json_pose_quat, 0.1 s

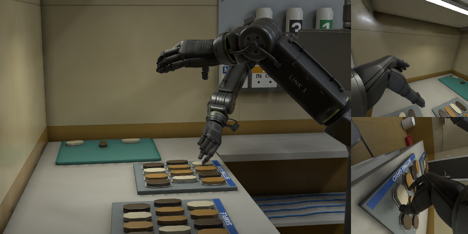R 312 -329 837, 50 -19 -85, 36 93 0, 27, tips 13 12 104, 13 66 105, 5 37 56, -9 34 49, -18 34 44. L 575 9 1152, -9 -78 -62, -87 36 -33, 81, tips 13 10 103, 18 -89 104, 3 -89 105, -11 -90 102, -24 -88 86. Base. Camera 1124 960 1256, -48 -86 -19, -87 49 0
{"right": {"position": [0.312, -0.329, 0.837], "rotation": [0.272, 0.177, 0.944, -0.051], "gripper": 0.027, "thumb": [0.013, 0.012, 0.104], "index": [0.013, 0.066, 0.105], "middle": [0.005, 0.037, 0.056], "ring": [-0.009, 0.034, 0.049], "little": [-0.018, 0.034, 0.044]}, "left": {"position": [0.575, 0.009, 1.152], "rotation": [0.256, 0.440, -0.785, 0.355], "gripper": 0.081, "thumb": [0.013, 0.010, 0.103], "index": [0.018, -0.089, 0.104], "middle": [0.003, -0.089, 0.105], "ring": [-0.011, -0.090, 0.102], "little": [-0.024, -0.088, 0.086]}, "base": [0.000, 0.000, 0.000]}

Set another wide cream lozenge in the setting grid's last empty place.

{"right": {"position": [0.322, -0.352, 0.876], "rotation": [0.269, 0.226, 0.934, -0.065], "thumb": [0.013, 0.011, 0.104], "middle": [0.005, 0.037, 0.061], "ring": [-0.009, 0.034, 0.053], "little": [-0.017, 0.034, 0.047]}, "left": {"position": [0.574, 0.009, 1.153]}}
